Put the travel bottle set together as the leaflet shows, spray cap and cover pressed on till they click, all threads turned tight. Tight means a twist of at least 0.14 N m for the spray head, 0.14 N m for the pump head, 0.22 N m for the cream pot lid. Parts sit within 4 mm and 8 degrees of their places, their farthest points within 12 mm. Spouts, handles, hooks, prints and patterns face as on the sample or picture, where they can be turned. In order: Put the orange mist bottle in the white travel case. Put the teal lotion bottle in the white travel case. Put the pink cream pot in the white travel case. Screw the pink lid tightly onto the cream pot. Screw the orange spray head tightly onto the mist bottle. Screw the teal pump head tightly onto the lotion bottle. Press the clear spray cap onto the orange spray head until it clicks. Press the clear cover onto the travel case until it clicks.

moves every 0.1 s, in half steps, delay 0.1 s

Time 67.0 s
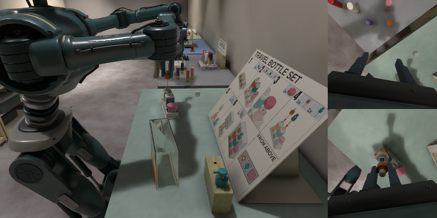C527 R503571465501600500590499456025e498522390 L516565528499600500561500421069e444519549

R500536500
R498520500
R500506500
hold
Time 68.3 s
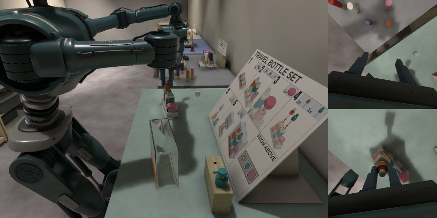C527 R503581465502600499590498456025e498527390 L516565528499600500561500421069e444519549

R500508500
R500510500
R500510500
R500500500
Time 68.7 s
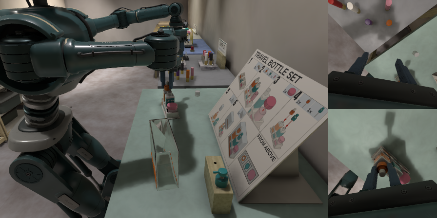C527 R502583465502600499590498456025e498528390 L516565528500600500561500421069e444519549

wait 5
R500500500500502500500
R502502500500518500500
R502506500502544500500
R500510500502568500500
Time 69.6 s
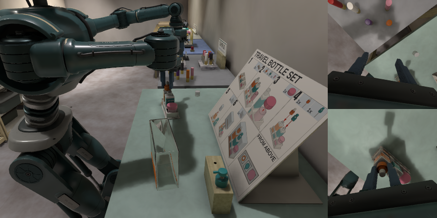C527 R503583465502600500587498451025e498528390 L516565528499600500561500421069e444519549

R500510500502586500500
R500510500500594500500
R500510500500596500500
R500510500502596500500
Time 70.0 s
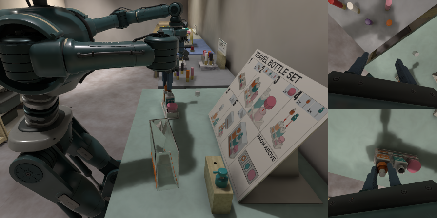C527 R503583465501600500537499407025e498529390 L516565528500600500561500421069e444519549

R500510500502596498500
R500508500502596498500
R502510500502598500500
R502510500502598500500
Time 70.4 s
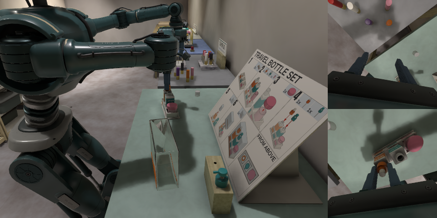C527 R502583465502600500476500403025e498529390 L515565528500600500561500421069e444519549

R502508500502596500500
R502508498502596498500
R502510498500596498500
R502510498500596498500
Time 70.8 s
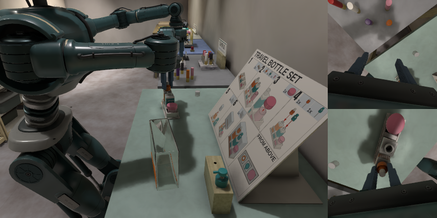C527 R502583465501600500413501450025e498530390 L516565528500600500561500421069e444519549

R502510498500596498500
R502510498500596498500
R502508498500596498500
R502510498500598498500
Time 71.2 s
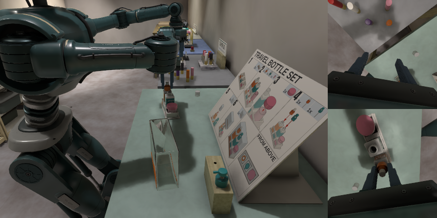C527 R502583465501600500402501519025e498531390 L516565528500600500561500421069e444519549

R502510498500598498500
R502510498500596498500
R502510498500596498500
R502508498498596500500
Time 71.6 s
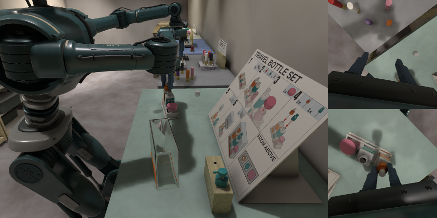C527 R503583465501600501438500578025e498532390 L516565528500600500561500421069e444519549

R500508498498598500500
R500510498498598498500
R500510498498596498500
R500510498498596500500
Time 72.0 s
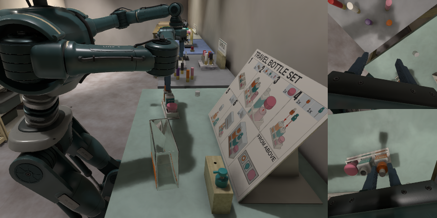C527 R503583465502600501505499600025e498533390 L516565528500600500561500421069e444519549

R500510498498596500500
R500510498500596500500
R500510498500596498500
R500510498498592500500
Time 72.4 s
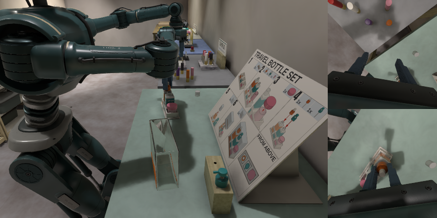C527 R503583465501600501569498572025e497534390 L516565528500600500561500421069e444519549

R500508498498582500500
R498508498498564500500
R498508498498536500500
hold
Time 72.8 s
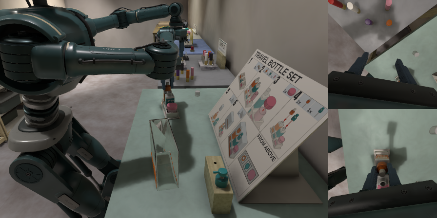C527 R503584465502600500595498530025e497535390 L516565528500600500561500421069e444519549

hold
R500500500500500500510
R500500500500500500508
R500502500498496500500
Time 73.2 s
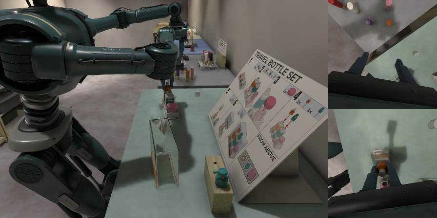C527 R503583465502600501597498525032e497535390 L516565528499600500561500421069e444519549

R498502498498474500500
R498500500498448500500
R500498500498424500500
R500500500500406502500
